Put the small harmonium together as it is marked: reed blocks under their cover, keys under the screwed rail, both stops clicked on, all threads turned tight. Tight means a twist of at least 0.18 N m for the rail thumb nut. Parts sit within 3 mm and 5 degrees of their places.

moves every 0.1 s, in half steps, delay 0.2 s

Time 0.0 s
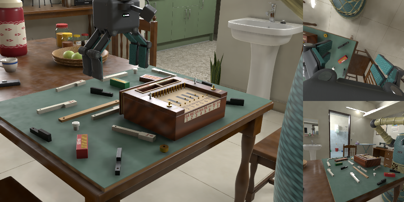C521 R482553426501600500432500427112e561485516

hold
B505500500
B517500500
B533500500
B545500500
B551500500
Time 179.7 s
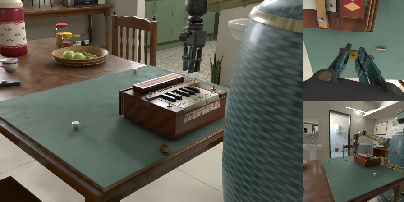C521 R539591576499600500436499577021e657509569

R502484461500390500500
R502484461500390500500
R502486461500390500500
R499486461501392498500
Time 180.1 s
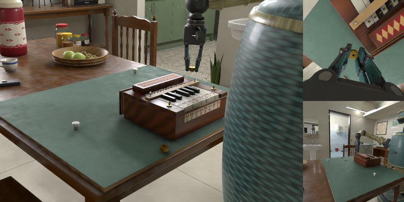C521 R539588567500600500400500506021e658510569

R499488461501394498500e497510505
R500488460499402497500
R502490461498416499500
R502494461500434500500
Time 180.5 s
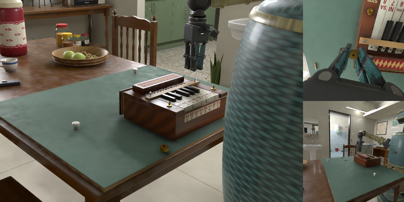C521 R540585559500600500427500431021e658512569

R500500462500454500500
R500510471500474500500
R499516483500488500500
R500512493
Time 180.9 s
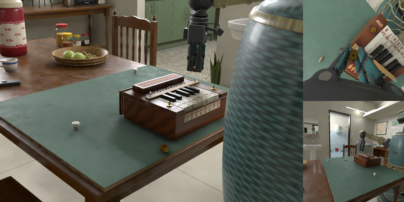C521 R540584551501600500470500405021e657512570

hold
hold
R499500497
R501504498
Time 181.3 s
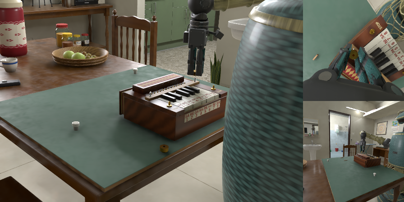C521 R540586549501600500475500403021e657512570

R503506499
R503506499
R501506498
hold
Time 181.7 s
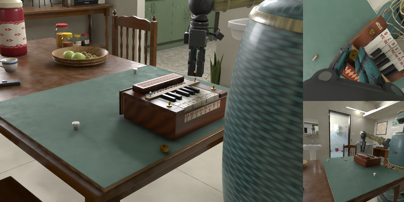C521 R540587549501600500475500403021e657513570

R498504499
R500506500
R500508500
R500508500
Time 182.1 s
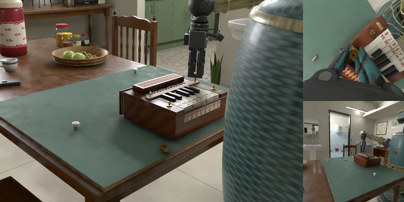C521 R540588549501600500475500403021e657513570

R498508499
R499508497
R499508497
hold
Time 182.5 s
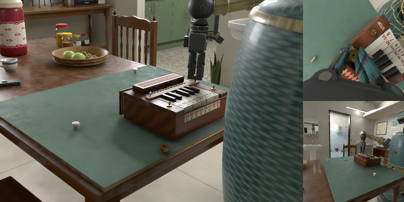C521 R540590549501600500475500403021e657513571

hold
R500498500500500500504
hold
hold
